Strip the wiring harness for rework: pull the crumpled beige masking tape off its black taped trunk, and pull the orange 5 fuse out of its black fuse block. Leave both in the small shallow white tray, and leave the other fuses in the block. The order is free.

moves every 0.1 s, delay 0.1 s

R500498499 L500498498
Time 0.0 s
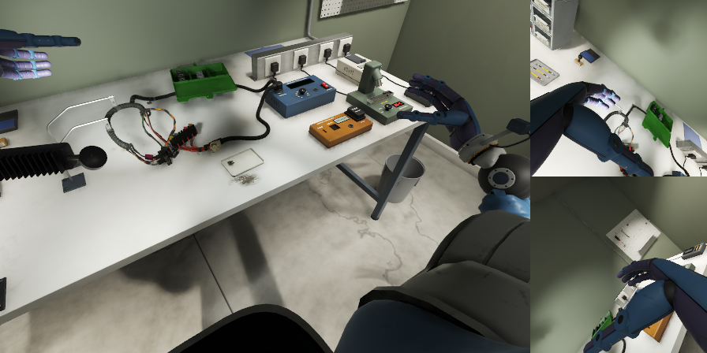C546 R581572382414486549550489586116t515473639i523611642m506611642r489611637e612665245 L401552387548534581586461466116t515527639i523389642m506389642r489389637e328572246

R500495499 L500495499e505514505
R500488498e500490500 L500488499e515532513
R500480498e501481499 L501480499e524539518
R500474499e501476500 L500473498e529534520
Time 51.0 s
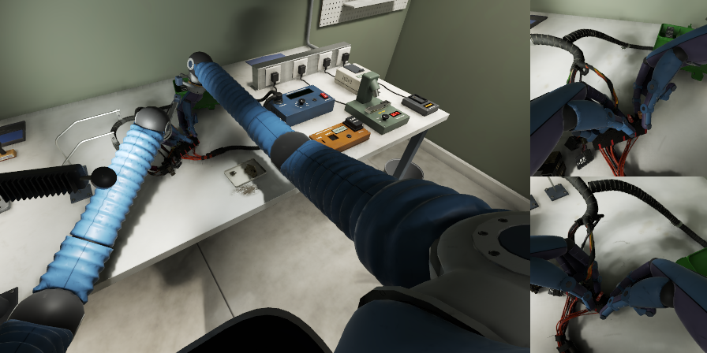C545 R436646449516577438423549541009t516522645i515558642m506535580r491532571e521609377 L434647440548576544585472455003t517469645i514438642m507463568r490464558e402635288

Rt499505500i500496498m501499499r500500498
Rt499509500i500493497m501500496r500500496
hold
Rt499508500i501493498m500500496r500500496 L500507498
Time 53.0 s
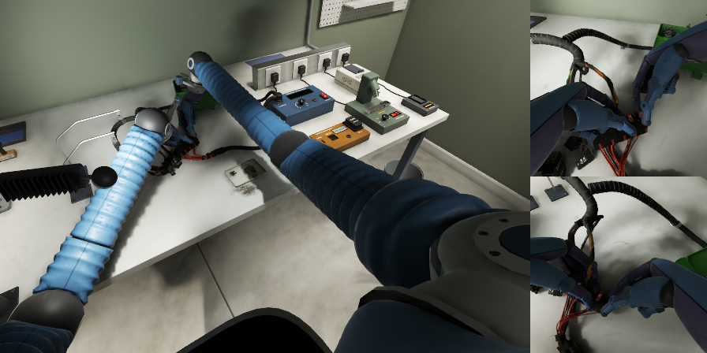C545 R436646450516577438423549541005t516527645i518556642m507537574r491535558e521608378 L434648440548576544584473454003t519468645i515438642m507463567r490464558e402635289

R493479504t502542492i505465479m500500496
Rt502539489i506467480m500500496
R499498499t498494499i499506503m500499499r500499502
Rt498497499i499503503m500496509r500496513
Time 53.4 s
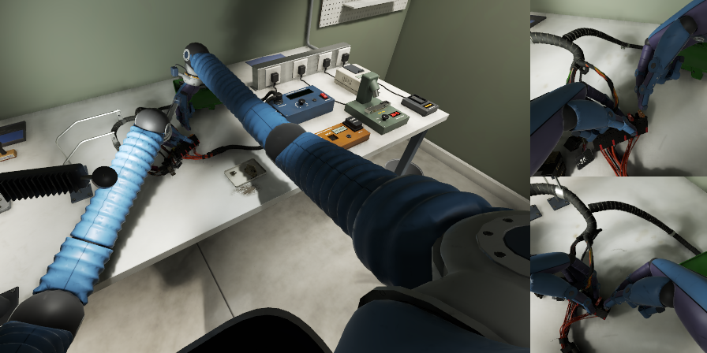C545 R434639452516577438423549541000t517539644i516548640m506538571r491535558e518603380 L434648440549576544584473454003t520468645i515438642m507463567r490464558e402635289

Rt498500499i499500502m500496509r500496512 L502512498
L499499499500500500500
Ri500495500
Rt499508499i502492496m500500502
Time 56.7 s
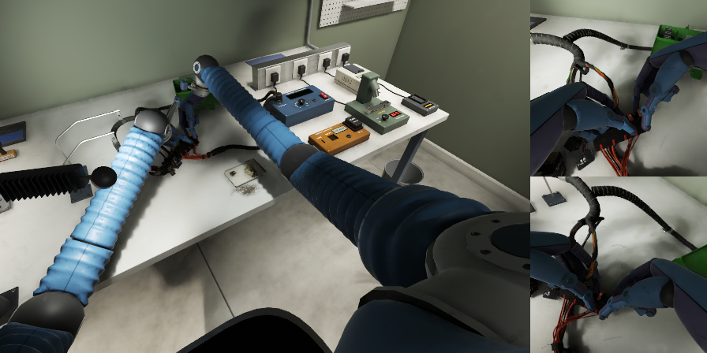C545 R436647450507583444421538548013t517521644i515565642m506534581r491531570e526615376 L433648440548576544584474453002t520467645i515437642m507463567r490464558e402636288

Rr500500501
R500499499t498495499r500500502 L503513498
hold
Rt498497498i500497500
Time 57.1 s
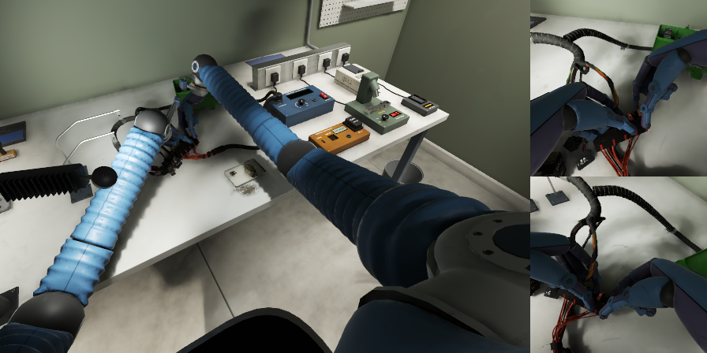C545 R435647450509582443420540544012t517521644i515563642m505534580r491531571e525614376 L433648440548575545584474453002t520467645i515437642m507463567r490464558e402636288

R499500500t499497499i500495500m501501500
hold
Rt499496499i500495500
Ri500495500
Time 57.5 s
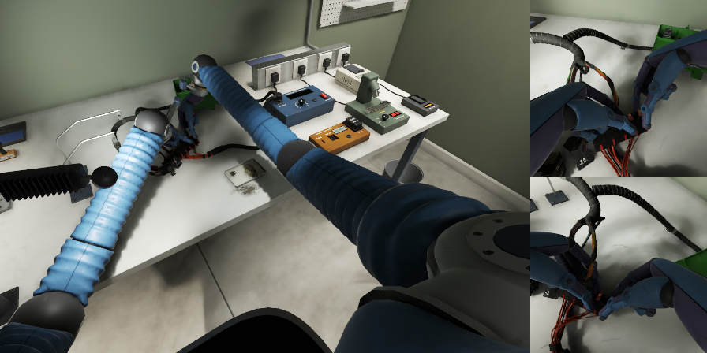C545 R435647450509582443420540544011t517520644i515559642m506534580r491531571e525614376 L433648440548575545584474453002t520467645i515437642m507463567r490464558e402636288

Ri500495500
Rt499498499i500499500
Rt499503499i500496498r500500499
Rt499508500i501492497m500500497r500500496
Rt499511500i501489496m500500496
Rr500500496
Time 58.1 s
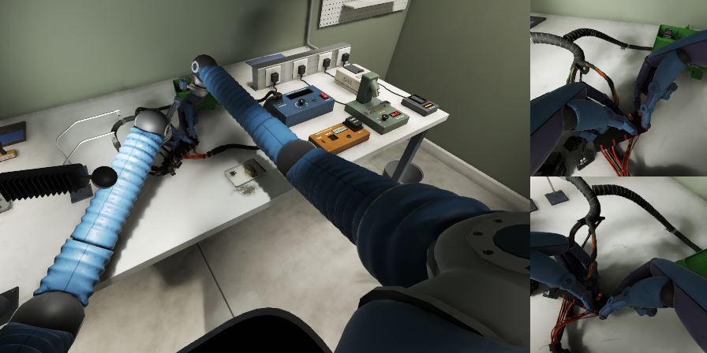C545 R435647450509582443420540544009t517521645i516556642m506534579r491532568e525614376 L433648440548575545584474453002t520467645i515437642m507463567r490464558e402636288

R500499499t499522499i502479490m500500496r500501496
R502499498t501540495i505466481m501500496 L503515497
Rt503552490i507458472r500501496 L503516497
Rm501500496r500501497
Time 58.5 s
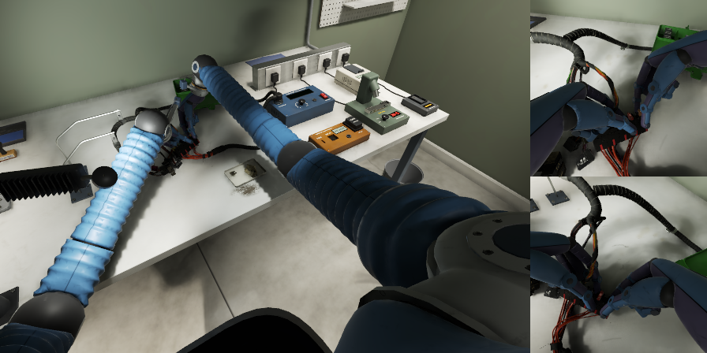C545 R436647450509582443420540544006t516524644i515556642m506534576r491532564e525614376 L433648440548575545584474453002t521467645i515437642m507463567r490464558e402636288

R501500500500500499500t502549491r500501497
Rt502546492m500500496r500501497
Rt502544491m500500496r500501497
hold
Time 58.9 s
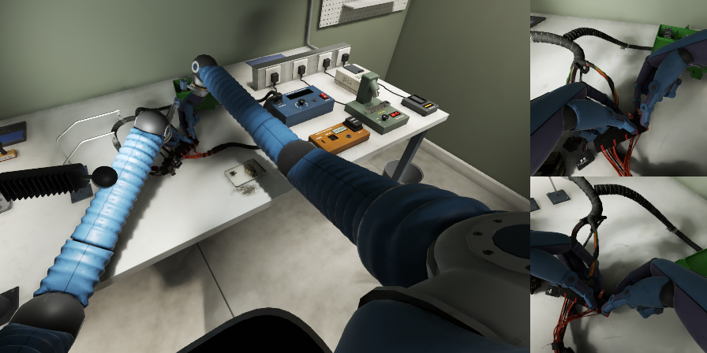C545 R436647450510581443420541544002t516530646i515560643m506534575r491534560e525614377 L433648440549575545584474453002t522466645i515437642m507463567r490464558e402636288

Rt502543490m501500496r500502499
hold
hold
R492482505 L504516498
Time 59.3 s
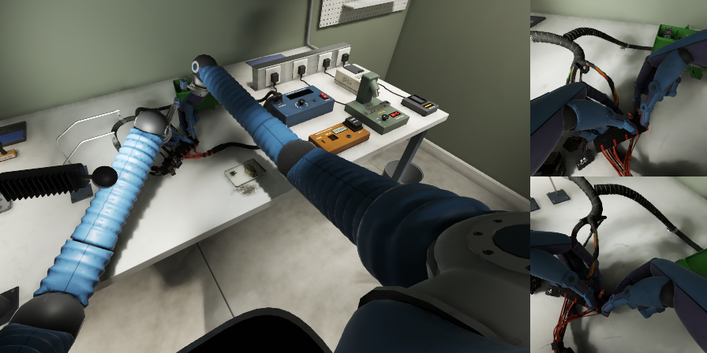C545 R436647450510581443420541544002t516530645i515560643m506535574r491536558e525614377 L433648440549575545584474453002t522466645i515437642m507463567r490464558e402636288

R486466509 L504517498
R487467508t503546490m501500496
R495486502t503544487i506463477m500500496
hold
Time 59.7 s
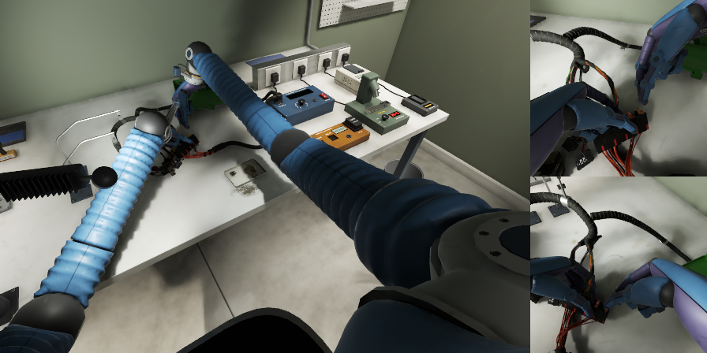C545 R432638452510582443420541544000t517539645i516548638m506535573r491536558e521607379 L434649440549575545584474453002t523466645i515437642m507463566r490464558e403637288

Rt498495498i499505504m500500507r500496513
Rt498497498i499501503
Rt499499498i499500502r500497510
Rt499503499i500497501 L499499499500500500500
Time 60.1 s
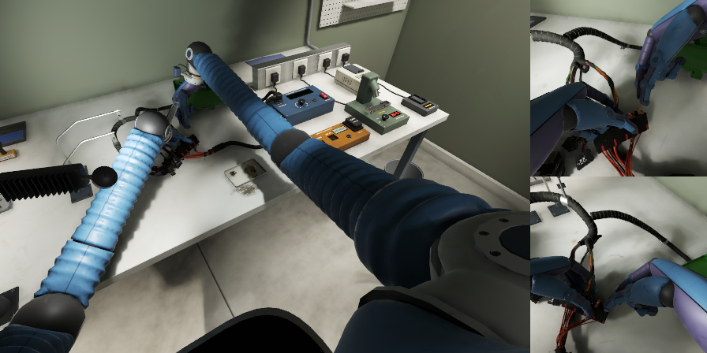C545 R432638452510582443420541544000t516535644i515551642m506535577r491532570e521607379 L433648440548575545584474453002t523466645i515437642m507463566r490464558e402636288

Ri500495500m500499503
Rt499516498i502485493m500499501r500500499
Rt502536492i506470481m500500497r500500496 L501501498
R500497497t504554482i509458468m500500496
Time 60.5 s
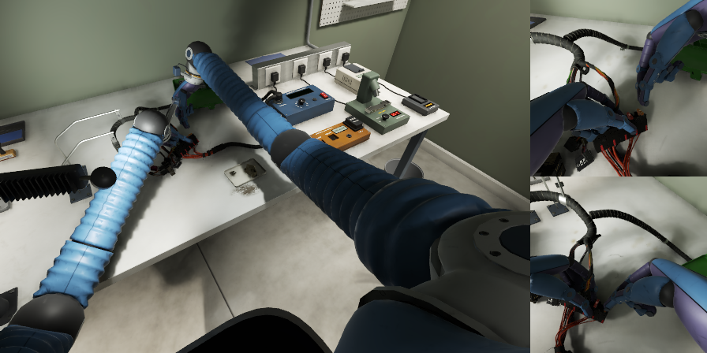C545 R432638452510581443420541544000t516536643i515548643m506534579r491532570e521607378 L433648439548575545584474453002t521466645i514437642m507463566r490464558e402636286

R500498498t504547485i508464474m500500496r500500496
Rt502537489i506470480m500500496r500501496
R500498499501498501500t502530492i506471483m500500497
R500498499503491503500t500515496i503482490m500499500r500500501
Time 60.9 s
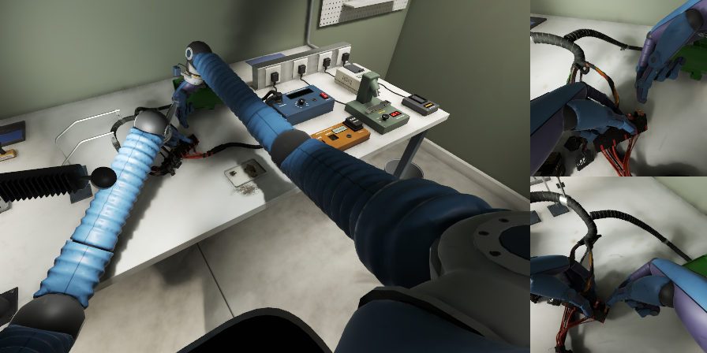C545 R432638452510582443420541544000t517542642i515550642m506536575r491532564e521608378 L433648439548575545584474453001t520466645i514436642m507463566r490464558e402637286

R500498499504486505500t499495500i500498498m499499504r500499505
R499497499505484507500t499485500i500507501m499498505r500499507
R500497499505484507500t499484500m499499504
R500498498505484506500t499487499
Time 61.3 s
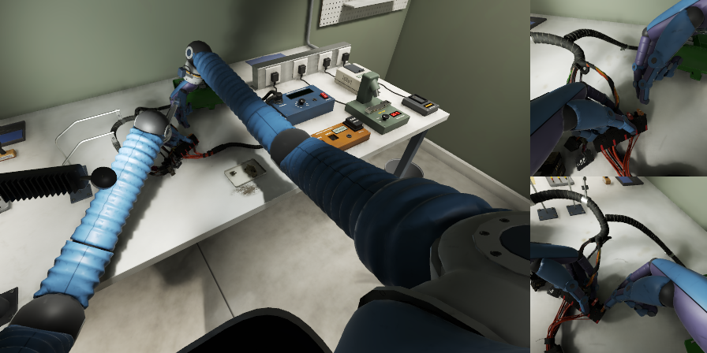C545 R433638452514586451410531529000t517537643i515553642m506534579r491531569e521607378 L434648439548575545584474453001t520466645i514436642m507463566r490464558e402637287

R500498498505483506500
R500498498505483506500m499500501
R500497497505484507500
R500498497505484507500t498492499m499500501
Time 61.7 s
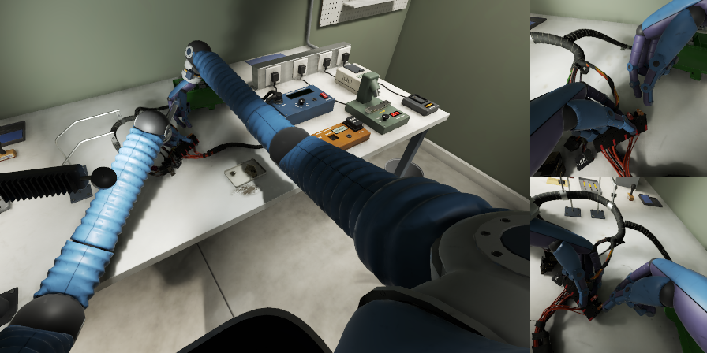C545 R433638453517591461403521508000t518534644i515556643m505534580r491531571e520606378 L434648439548575545584474453001t520466645i514436642m507463566r490464558e402637286

R500499497505484506500t498493499i500501501
R500499497505484506500
R500498497504484506500i500501500m499501500
R500498496504484506500
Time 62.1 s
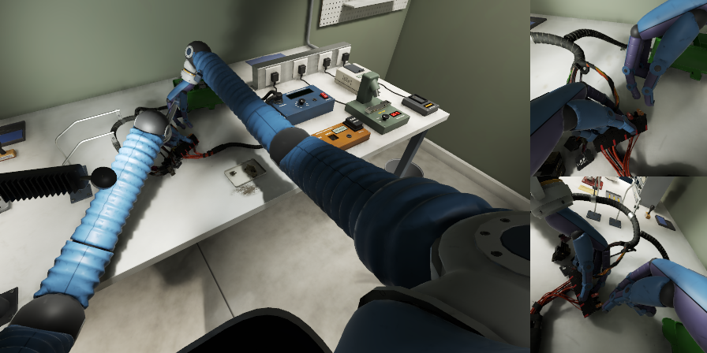C545 R433639453516595472402512485000t517532644i515557644m505534580r491531571e521606378 L434648439548575545584474453001t520466645i514436642m507463566r490464558e402637287

R500499496505484506500t498495499i501500500m499501500
R500500496505484507500m499500500 L500503499
R501500496505484507500 L500504498
R501500496505484506500i501501500m499500500 L501505498
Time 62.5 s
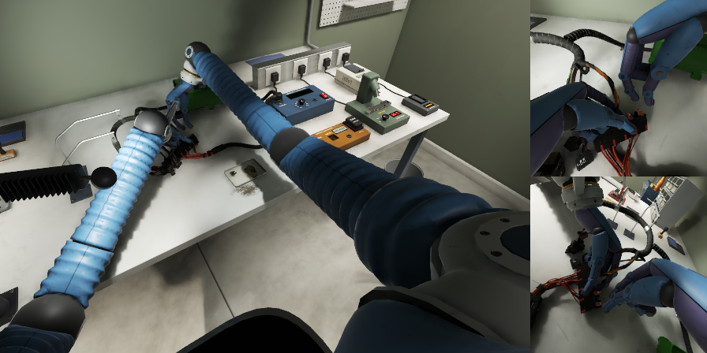C545 R433639452512598482407504463000t516532644i517557644m504534580r491531571e521606378 L433648439548575546584474453001t521466645i514436642m507463566r490464558e403637287

R501500496505484506500m499500500 L501506498
R501500496505483506500 L501507498
R501501495505483506500t498496499m499500500 L501508498
R501501495504484506500 L501509498
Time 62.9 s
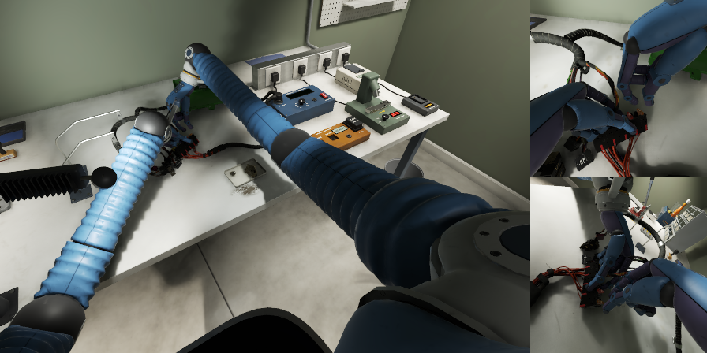C545 R433640452505600492419500441000t516532644i518558644m503534580r491531571e521607378 L433648439548575546584475453001t521466645i514436642m507463566r490464558e403637287

R501501496504484506500 L502511498
R501501496505484506500 L502512498
R502502496505484506500
R503503495505484506500i501500500m499500500 L502512498
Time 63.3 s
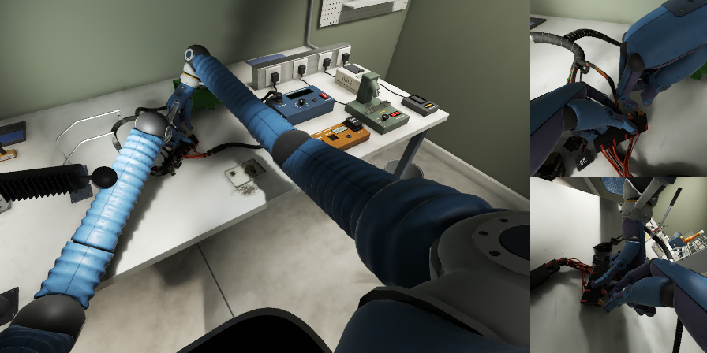C545 R433641451497600500436498423000t515532644i518558644m503534580r491531571e522608379 L433648440548575546584475452001t521466645i515436642m507463566r490464558e403637287

R502503495504487505500
R501501497502493503500t499497500
hold
hold
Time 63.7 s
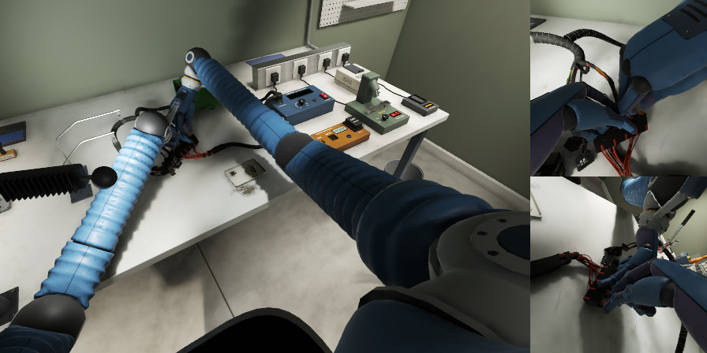C545 R434642450490599504448498414000t515531644i519558644m502534580r491531571e524610378 L433648440548575546584475452001t521466645i515436642m507463566r490464558e403637287

hold
R501500501496498500500t499501499i499499500
R502502502492497500500t499504499i500498498m499500500
R502503501494498500500t500518498i501485493m499500497r500500497
R501503498t499498499i500499500m499500500r500500499
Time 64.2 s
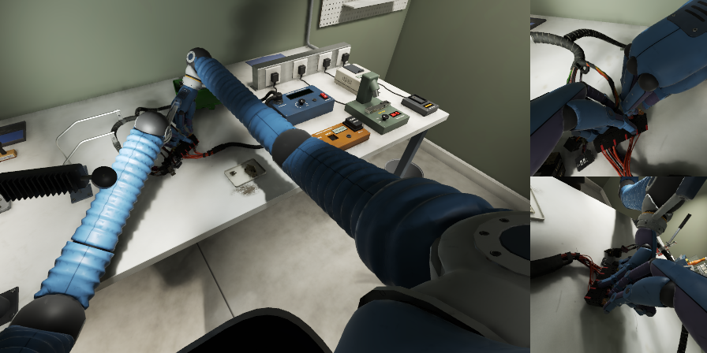C545 R434643451490599498450493413000t515533644i519557644m502534580r491531571e521606379 L433648440548575546584475452002t521466645i515436642m507463566r490464558e402637287

R502501497t499498500i499504501
R502502497500500500500t499493500i498504503m499500502r500500501
Rt500494500r500500501
Ri499500502
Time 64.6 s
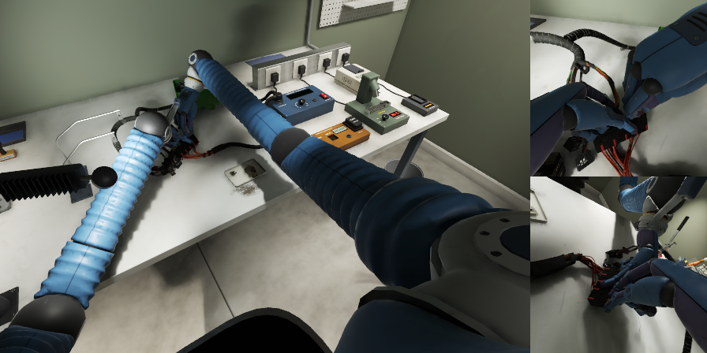C545 R435644450490599496451491413000t514534644i519555642m501534580r491532570e521607379 L433648440548575546584475452002t521466645i515436642m507463566r490464558e403637287

Rt499497500i499500501
Rt499499500i499499501m499501501
Ri499499500m498501501
R498502499i499498500
R498503500i499497499
R499503499m498501501
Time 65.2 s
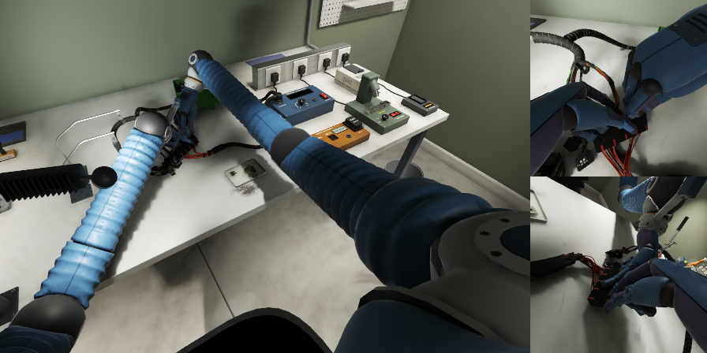C545 R435645450490599495451491413000t514532644i519553644m500533579r491532570e521607379 L433648440548575546584475452002t521466645i515436642m507463566r490464558e402637287

R500503497i499497499r499500500
hold
R500503498i499497499
Ri500497499r499500500 L502512498
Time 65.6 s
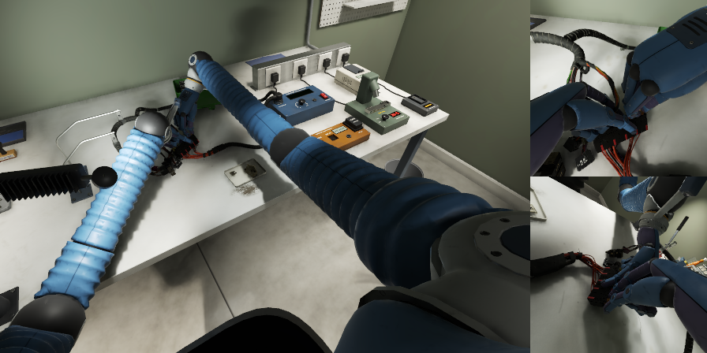C545 R434645450489599495451491413000t514532644i519552643m500533579r490532570e521607379 L433648440548575546584475452002t521466645i515436642m507463566r490464558e403637287

hold
Rt500502500i499499499m501501501r501500500
R501503499500504500500t500509499i500494497m502501499r501500498 L502513498
R502504498500508500500t501517499i501488494m503500497r501501496 L502514498
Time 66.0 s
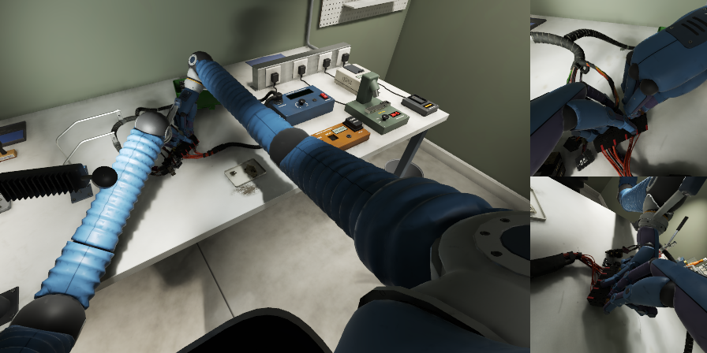C545 R434645450489599495451490413000t514531644i520551643m499533579r489532570e520607379 L433648440548575546584475452002t521466645i515436642m507463566r490464558e403637287

R502504498501510500500t502523497i502481490m503500496 L503515497
R502504498501509499500t502518498i500484492m503500496r501501496 L503516497
R502505498500506499500t502515498i495487493m502500496r501501496
Rt503524496i492485492m502500496
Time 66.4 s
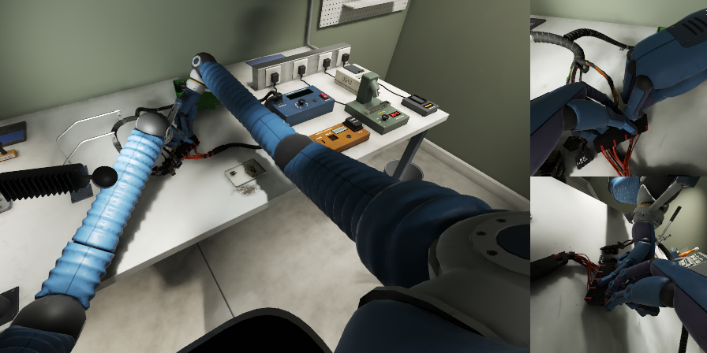C545 R434645451488599496440490420000t514536644i528547640m504534576r490533566e523611378 L434648440548575546584476452002t521467645i515437642m507463566r490464558e403637287

Rt504530495i496479488m501500496r500501497
Rt505524497i497481490m501500496r500501497
Rt504518498i497484493m501500496r500501497
Rt503513499i504487495m501500496r500501497
